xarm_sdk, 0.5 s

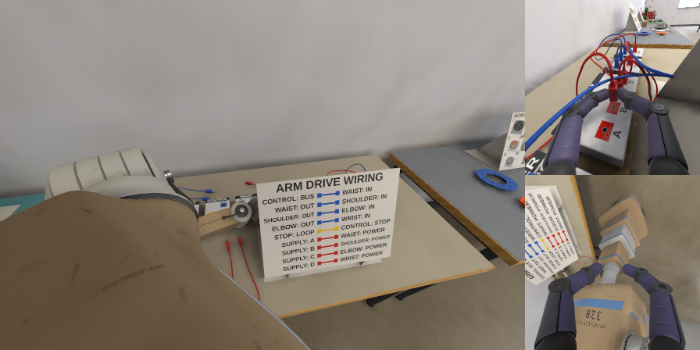R 315 -299 1224, -20 36 -91, -57 -80 -19, 28, tips 0 -23 146, 0 22 146. L 509 298 916, 95 -19 -24, -20 -98 -2, 7, tips 0 13 146, 0 -10 146. Base. Head 50 44. Camera 68 63 1471, 46 56 -69, 77 -64 0
right.set_servo_cartesian([314.8, -298.8, 1224.2, -168.2, 21.5, -31.0])
right.set_gripper_position(192)
right.move_thumb(0.0, -22.9, 146.1)
right.move_index(0.0, 22.2, 146.4)
left.set_servo_cartesian([509.0, 297.7, 916.1, -175.3, -76.0, -16.3])
left.set_gripper_position(46)
left.move_thumb(0.0, 13.0, 145.8)
left.move_index(0.0, -10.4, 146.2)
base.move(0.0, 0.0, 0.0)
head.move(50.1, 43.5)

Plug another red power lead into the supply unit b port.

right.set_servo_cartesian([314.9, -298.7, 1224.2, -168.2, 21.5, -31.0])
right.set_gripper_position(191)
right.move_thumb(0.0, -22.8, 146.1)
left.set_servo_cartesian([509.1, 299.1, 900.4, -174.8, -76.3, -16.8])
left.set_gripper_position(0)
left.move_thumb(0.0, -3.6, 138.3)
left.move_index(0.0, 13.0, 134.0)
head.move(49.9, 43.5)
